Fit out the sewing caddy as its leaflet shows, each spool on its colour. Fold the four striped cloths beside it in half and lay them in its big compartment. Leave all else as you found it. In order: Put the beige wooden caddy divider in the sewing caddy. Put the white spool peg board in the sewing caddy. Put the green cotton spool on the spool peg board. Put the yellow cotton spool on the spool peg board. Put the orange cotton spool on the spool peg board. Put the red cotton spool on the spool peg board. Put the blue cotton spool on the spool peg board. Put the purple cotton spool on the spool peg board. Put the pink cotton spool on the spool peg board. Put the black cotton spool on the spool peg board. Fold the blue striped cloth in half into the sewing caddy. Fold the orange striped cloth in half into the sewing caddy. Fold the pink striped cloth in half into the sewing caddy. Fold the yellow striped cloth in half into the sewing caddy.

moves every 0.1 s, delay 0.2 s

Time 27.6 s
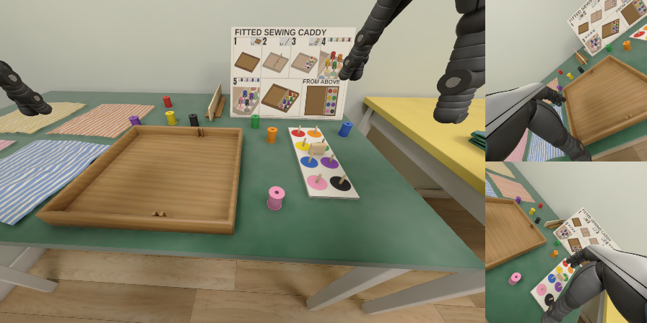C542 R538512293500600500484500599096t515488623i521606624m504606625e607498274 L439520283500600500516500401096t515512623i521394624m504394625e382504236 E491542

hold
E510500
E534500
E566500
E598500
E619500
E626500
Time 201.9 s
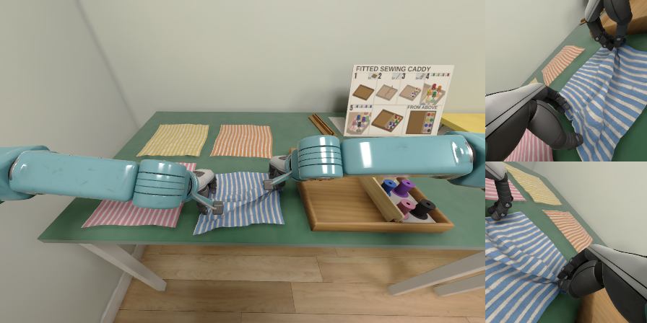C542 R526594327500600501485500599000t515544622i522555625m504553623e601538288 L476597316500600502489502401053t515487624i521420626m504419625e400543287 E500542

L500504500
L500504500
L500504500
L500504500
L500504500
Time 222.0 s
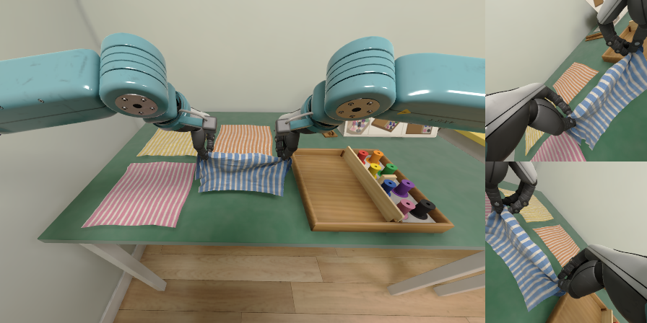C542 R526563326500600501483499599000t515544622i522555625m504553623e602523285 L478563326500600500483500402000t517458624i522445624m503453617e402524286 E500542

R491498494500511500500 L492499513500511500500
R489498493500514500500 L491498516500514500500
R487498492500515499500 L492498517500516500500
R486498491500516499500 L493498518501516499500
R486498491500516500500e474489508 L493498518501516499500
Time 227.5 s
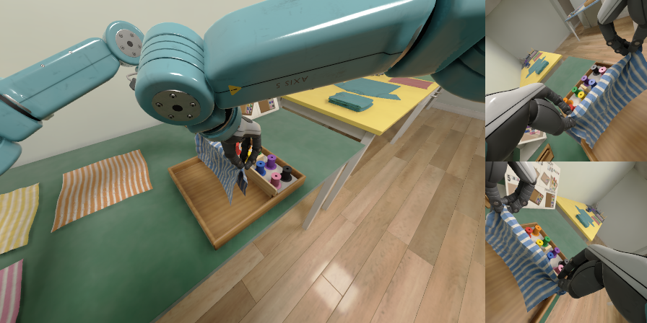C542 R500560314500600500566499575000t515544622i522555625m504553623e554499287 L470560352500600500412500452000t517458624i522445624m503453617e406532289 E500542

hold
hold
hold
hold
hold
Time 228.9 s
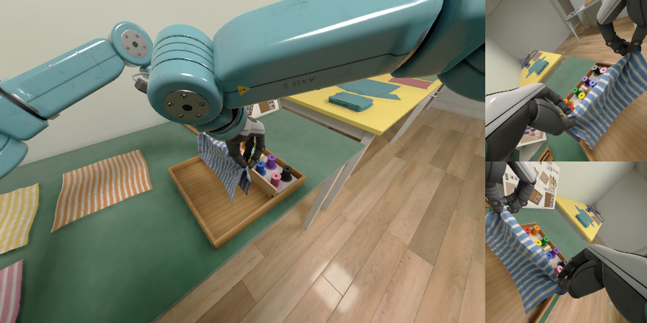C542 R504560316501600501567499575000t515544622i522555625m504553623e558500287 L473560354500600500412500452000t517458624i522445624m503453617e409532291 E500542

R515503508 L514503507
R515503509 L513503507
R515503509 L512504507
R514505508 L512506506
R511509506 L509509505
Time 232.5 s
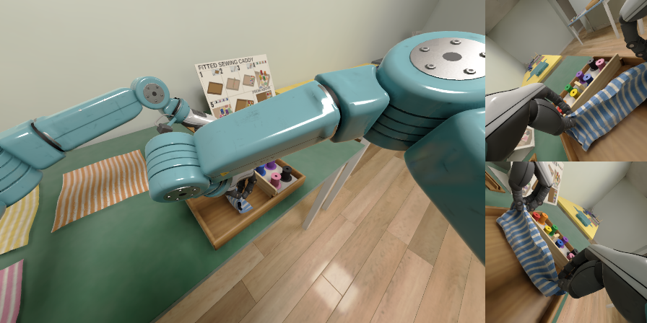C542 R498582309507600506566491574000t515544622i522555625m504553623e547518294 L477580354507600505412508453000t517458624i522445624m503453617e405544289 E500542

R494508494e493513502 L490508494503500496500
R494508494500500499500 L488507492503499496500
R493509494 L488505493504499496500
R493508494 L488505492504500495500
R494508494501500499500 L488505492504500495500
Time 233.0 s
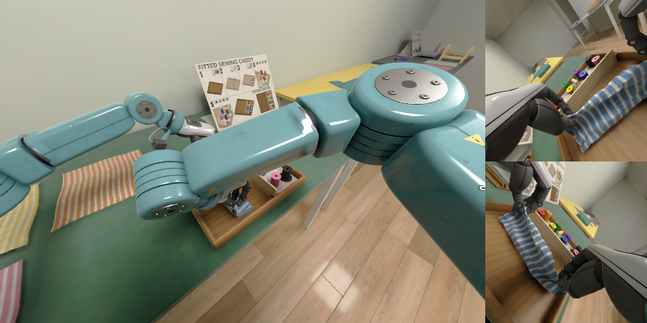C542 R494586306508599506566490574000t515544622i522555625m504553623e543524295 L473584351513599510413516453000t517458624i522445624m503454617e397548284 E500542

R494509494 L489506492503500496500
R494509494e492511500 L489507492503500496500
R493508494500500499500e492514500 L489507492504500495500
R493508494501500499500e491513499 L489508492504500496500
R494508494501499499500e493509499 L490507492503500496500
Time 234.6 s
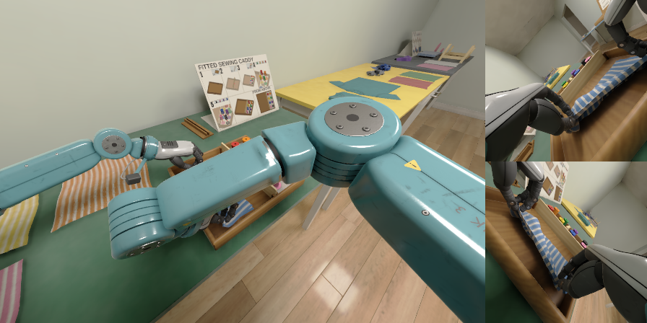C542 R488594301511599508566487574000t515544622i522555625m504553623e534532293 L463591343526594521417533456000t517458624i522445624m503454617e383556269 E500542

R499501499 L492502495
R499501499 L493502496
R499501499 L495502497
L497502497
R500501500
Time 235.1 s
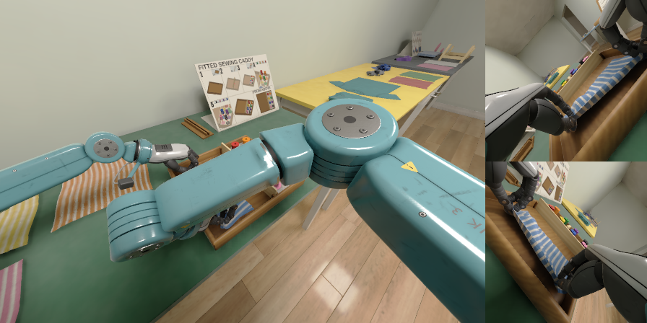C542 R487595301511599508565487574000t515544622i522555625m504553623e533532293 L459592341526594521417533456000t517458624i522445624m503454617e381556266 E500542

L499500500
hold
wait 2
Rt502510496i498491496m501499500 Lt498513501i499492502m501482510
Rt501496500i499502499m500508501 Lt497521501i499484502m502473511
Rt500481502i499515500m500518502 Lt497530499i499475501m504464509
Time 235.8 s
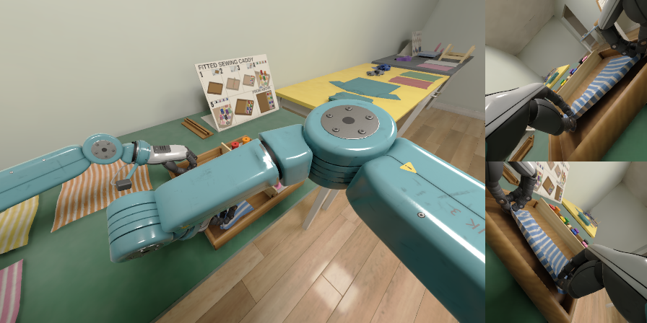C542 R487595301511599508565487574000t515544622i522555625m504553623e533532293 L459593340526594521417533456000t517458624i522445624m503454617e380556266 E500542

Rt500475503i500519501 Lt499523499i500478500m502478501
Rt500477502i500517501m500515501 Lt500512500i500489500m500490499
Rt500488500 Lt501503501m498499499
Rt500494500i500502500
hold
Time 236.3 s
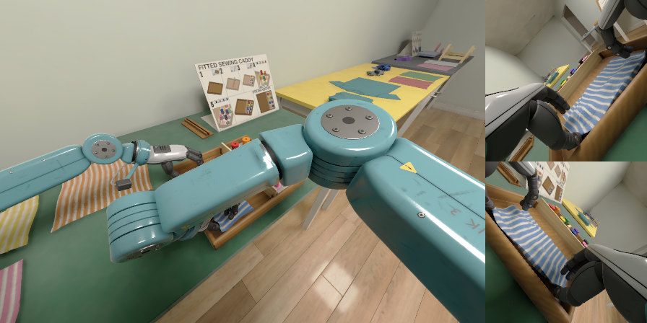C542 R488595301511599508566487574034t515524624i521573625m504572625e533532293 L459593340526594521417533456052t514486624i521419625m505419626e380556266 E500542

Rt500494501 Lm500501499
Rt500493501
Rt500492501
Rt500492501
R498501498t500491501
Rt500491501
R498500498t501490501 L500499500
L500498500
R498498498t501490500 L499497499
R498495498500500501500t500490500 L499496498
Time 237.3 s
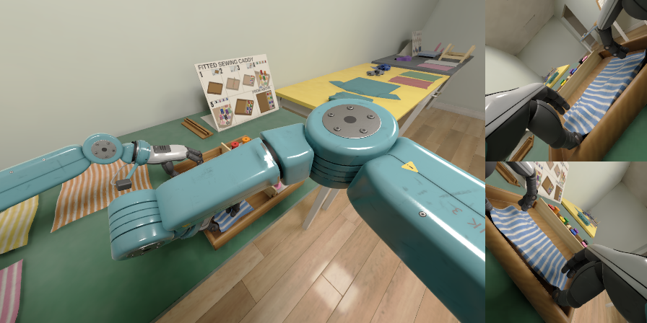C542 R488595301511599508566487574038t515521625i521574625m504575625e533532293 L459592340526594521417533456051t515486625i521420626m504421625e380556266 E500542

R498492498499500502500 L498493498499500501500
R499488499498500502500 L497490498498500503500
R500485501498500502500t500496500 L497488499497500504500e501488505
R502485503499500502500 L499488501496500505500
R503486505498500502500t500505500 L502489502495500506500
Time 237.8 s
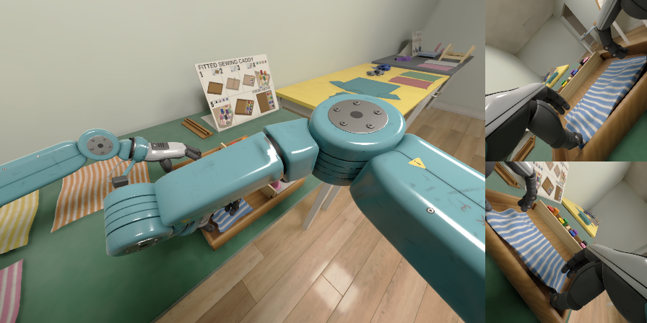C542 R487591301509599506566490574046t515513625i521574625m504575625e535530294 L458589339524595520416530455051t515486625i521420626m504421625e380553266 E500542

R504486506498500502500t500507500 L503491503494500506500
R504485506498500502500 L503492503495500506500
R503485506499500502500e509488500 L503492503495500506500
R503486506499500502500e509481498 L502492503495500507500
R504486505498500502500e509482498 L503492503495500507500
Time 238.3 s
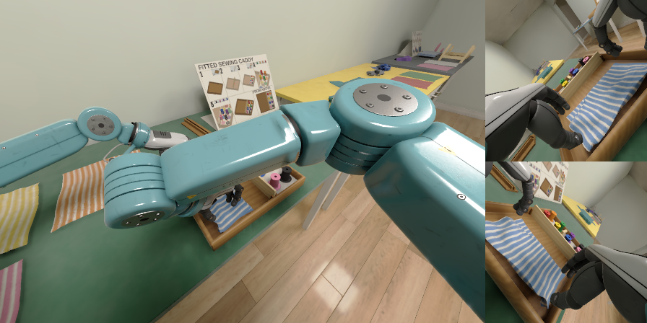C542 R489583303505600503566494575041t515518625i521574625m504575625e540525294 L458584340513599511413517453051t515486625i521420626m504421625e384548273 E500542

R504487505498500502500e508488499 L503492503495500506500
R503488505499500502500 L502493503496500505500
R502490504499500502500 L501495502497500504500
R501492503e504491498 L502496502498500504500
R501495502e503492498 L502497502498500502500
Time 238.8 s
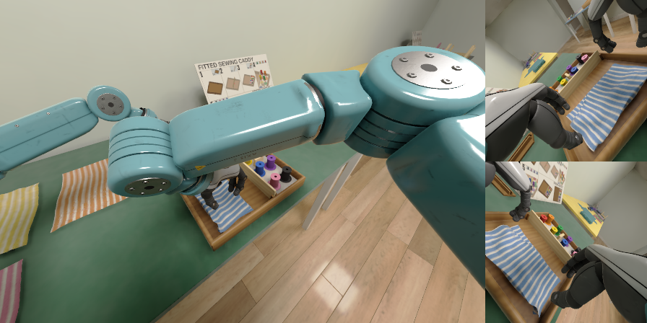C542 R490576306501600501566499575041t515519625i521574625m504575625e544518294 L459580341503600502412503452051t515486625i521420626m504421625e390544278 E500542

R501498501500500500500e501496499 L501498501499500501500
R500500500
hold
L500500499
R501500501t500498500i500503500m500503500 Lt500503500i500498500m500497501
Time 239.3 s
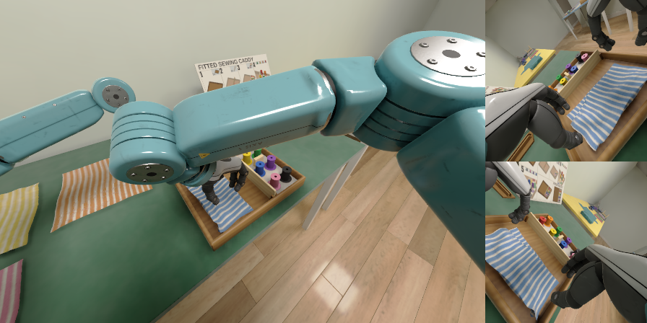C542 R491574306500600500566500575041t515519625i521574625m504575625e545516293 L460579342500600500412500452051t515486625i521420626m504421625e391543280 E500542

R505500504500497500500t500495500i500506500m500506500 L500502500500497500500t500509500i500492500m500491501
R510499507500494500500 L501503500499494500500t500514500i500487500m500486500
R515497510500492500500e521490500 L502504499499492501500t500512500i500488500
R518497513500490500500e525483498 L502504499499490501500
R520497514500489500500e529483496 L502504499498488501500m500497500
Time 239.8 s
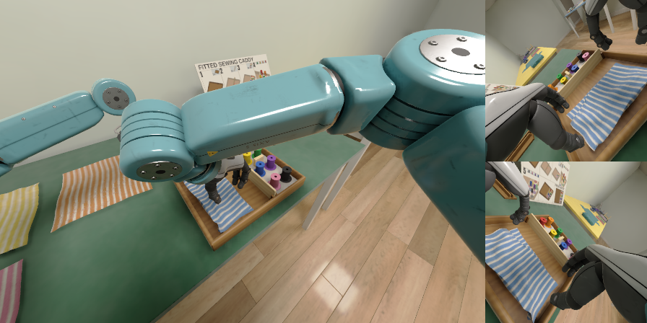C542 R494574308500600500562500579050t515515625i521579625m504580625e550514294 L460580342500600499415499447070t515496625i521411626m504410626e391543279 E500542

R521497514500489500500e529489497 L502505499498488501500
R521496514500489500500 L503505499498488502500
R521497514500488500500 L503506499498488502500
R520497515500488500500 L503505500498488501500
R520497515500489500500 L502505499498488501500
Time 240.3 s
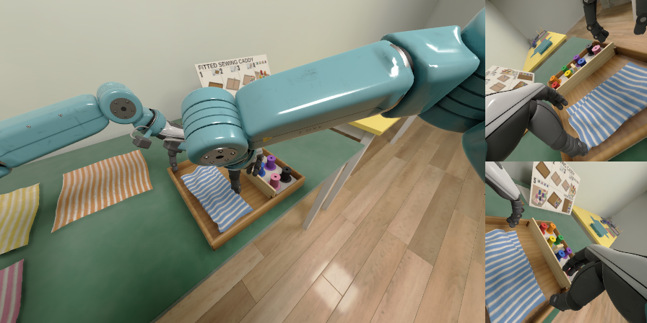C542 R504572316500600500545500589051t515514625i521580625m504581625e566510293 L461583341497600495428495430080t515501625i521406626m504406625e391542280 E500542

R520496514500489500500 L502505498499489502500
R521497514500489500500 L502505499499489502500
R521497515500489500500 L502505499498488501500
R521497514500489500500 L502505499498488501500
R520496514500489500500 L502505499498488501500
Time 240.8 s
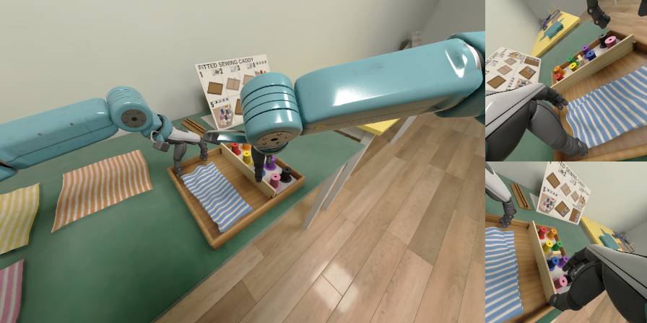C542 R515571324500600500525500597051t515514625i521580625m504581625e583511290 L462585341496600492445491417080t515501625i521406626m504406625e393542281 E500542

R520497514500489500500 L502505499498488502500
R520497515500488500500 L502505499498489502500
R521497515500488500500 L503505499499489501500e506497505
R521496514500489500500 L502506499499488501500e505497504
R520496514500489500500 L502508499498489501500
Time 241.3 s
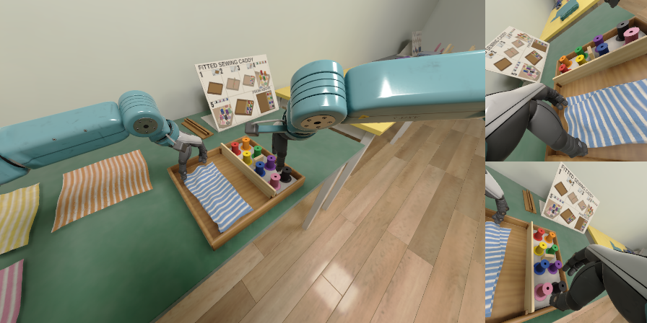C542 R526569332500600500503500600051t515514625i521580625m504581625e597515285 L463588340496599487465487407080t515501625i521406626m504406625e395541283 E500542

R518497513500490500500 L502511500498492501500
R516498512500491500500 L501513500499494501500
R512498509500493500500 L500511500
R509499506500495500500 L500509499
R505499503 L500507500
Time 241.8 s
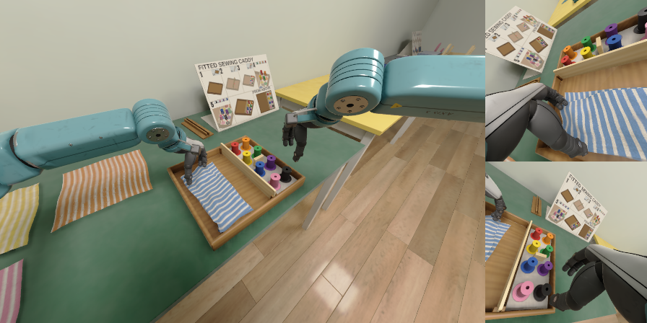C542 R536567338500600500485500599051t515514625i521580625m504581625e605518281 L464593339497599484480484403080t515501625i521406626m504406625e398543285 E500542

L500506500
R500500500
L500501500
L502500502
L503500503
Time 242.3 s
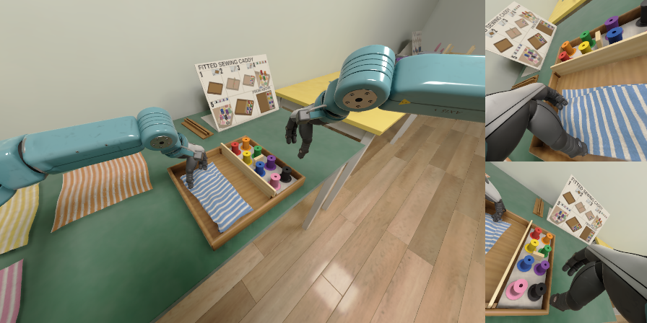C542 R537567340500600500482500598051t515514625i521580625m504581625e606519280 L464596339497599485480484403080t515501625i521406626m504406625e398544285 E500542

L506500504
L507500505
L507500506
L507500506
L508500506
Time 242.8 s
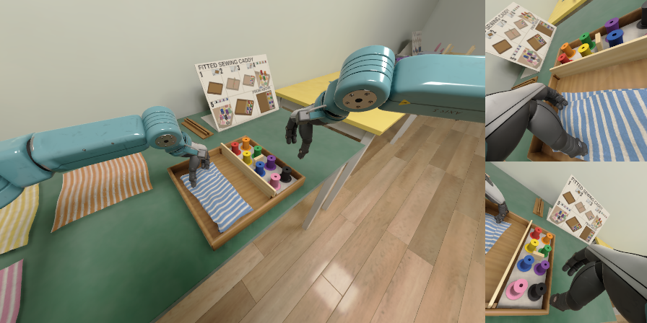C542 R537567340500600500482500598051t515514625i521580625m504581625e606519280 L467596341497599485480484403080t515501625i521406626m504406625e401544287 E500542

L507500505
L506500504
L503499503
L502496502
L501492501
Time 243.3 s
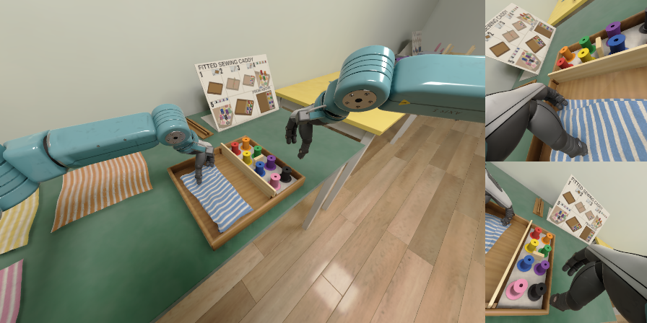C542 R537567340500600500482500598051t515514625i521580625m504581625e606519280 L470596344497599484480484403080t515501625i521406626m504406625e404544289 E500542

L500486500
L500482500
L500481500
L500484500e500489500
L500490500
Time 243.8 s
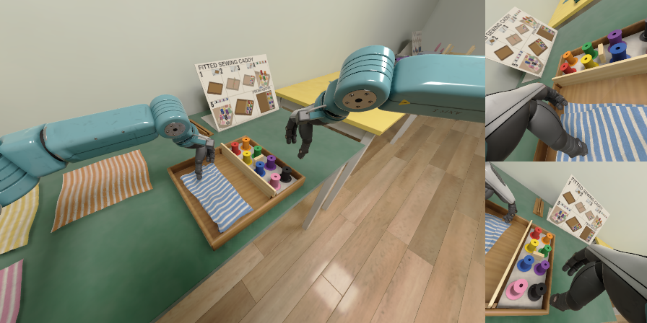C542 R537567340500600500482500598051t515514625i521580625m504581625e606519280 L470590344497599485480484403080t515501625i521406626m504406625e405541289 E500542

hold
hold
hold
L497502498
L494504495
L490506492
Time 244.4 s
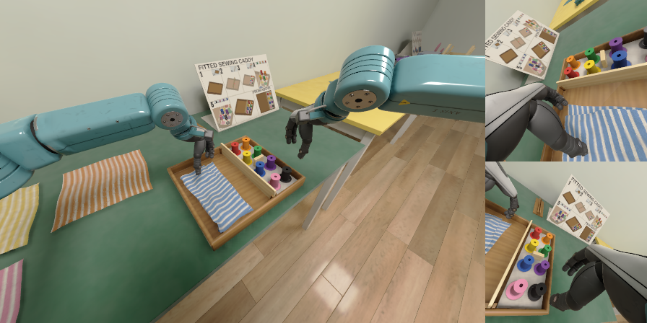C542 R537567340500600500482500598051t515514625i521580625m504581625e606519280 L470586344497599485480484403080t515501625i521406626m504406625e405539289 E500542

L489507491
L488508490
L488509490
L491512493
L495514496
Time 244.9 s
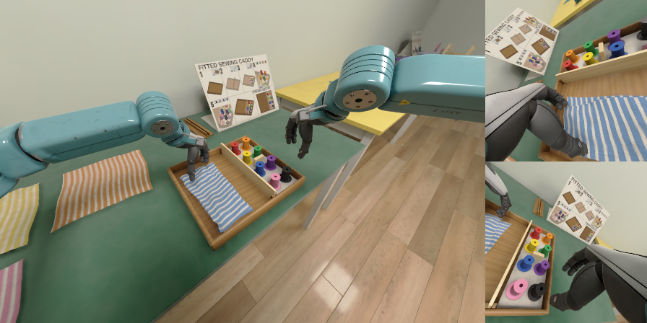C542 R537567340500600500482500598051t515514625i521580625m504581625e606519280 L465590340497599485480484403080t515501625i521406626m504406625e398541285 E500542

L498513498
L499509499
L500506500
L500505500
L502503502
